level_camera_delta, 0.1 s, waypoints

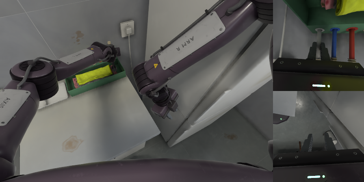R 157 531 242, 47 88 -6, 57 -26 78, 32. L -164 553 678, -16 58 80, -98 0 -19, 11. Base. Camera 659, 0 83 56, 100 0 0

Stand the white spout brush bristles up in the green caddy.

R500500500500500500501 L500508500500500500497 B500500500
